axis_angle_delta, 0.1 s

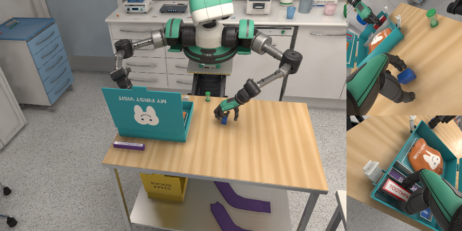R 520 -333 840, 0 -22 -98, 1 98 -22, 26, tips 15 27 124, 23 68 125, 7 68 125, -10 43 56, -22 42 51. L 523 141 833, -1 1 -100, 11 99 1, 66, tips 15 -6 125, 23 -87 125, 6 -87 125, -10 -40 66, -21 -39 60. Base. Camera 1669 159 1739, -76 -20 -62, -20 98 -6

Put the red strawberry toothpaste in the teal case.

right position: -0.1 0.1 -0.3; gripper: 1.1; thumb: 0.2 1.8 -0.5; index: -0.1 -1.0 -0.3; middle: -0.1 -0.9 -0.3; ring: 0.0 0.0 0.0; little: 0.1 0.0 0.0
left position: 0.0 0.0 0.0; gripper: 6.6; thumb: 0.0 0.1 0.0; index: 0.0 0.0 0.1; middle: 0.0 0.0 0.0; ring: 0.0 0.0 0.0; little: 0.0 0.0 0.0
base: 0.0 0.0 0.0
